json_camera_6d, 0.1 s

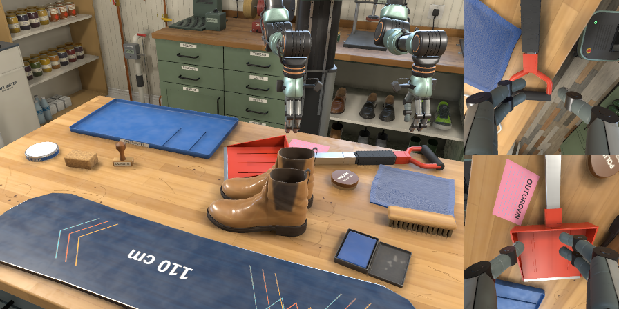R 173 -94 1186, 0 88 48, 3 48 -88, 50, tips 0 -34 146, 12 33 147, -12 33 147. L 541 -98 1192, 2 87 49, -3 -49 87, 46, tips 0 32 145, 12 -31 147, -12 -31 147. Base. Camera 1550, 0 -86 -51
{"right": {"position": [0.173, -0.094, 1.186], "rotation": [1.000, -0.015, 0.027, 0.031, 0.483, -0.875], "gripper": 0.050, "thumb": [0.000, -0.034, 0.146], "index": [0.012, 0.033, 0.147], "middle": [-0.012, 0.033, 0.147]}, "left": {"position": [0.541, -0.098, 1.192], "rotation": [-0.999, 0.033, -0.011, -0.025, -0.489, 0.872], "gripper": 0.046, "thumb": [0.000, 0.032, 0.145], "index": [0.012, -0.031, 0.147], "middle": [-0.012, -0.031, 0.147]}, "base": [0.000, 0.000, 0.000]}

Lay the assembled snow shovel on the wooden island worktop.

{"right": {"position": [0.161, -0.120, 1.186], "rotation": [0.999, -0.015, 0.028, 0.032, 0.489, -0.872], "gripper": 0.051, "thumb": [0.000, -0.034, 0.146], "index": [0.012, 0.034, 0.147], "middle": [-0.012, 0.034, 0.147]}, "left": {"position": [0.552, -0.125, 1.193], "rotation": [-0.999, 0.035, -0.010, -0.026, -0.495, 0.869], "gripper": 0.046, "thumb": [0.000, 0.033, 0.145], "index": [0.012, -0.031, 0.147], "middle": [-0.012, -0.032, 0.147]}, "base": [0.000, 0.000, 0.000]}
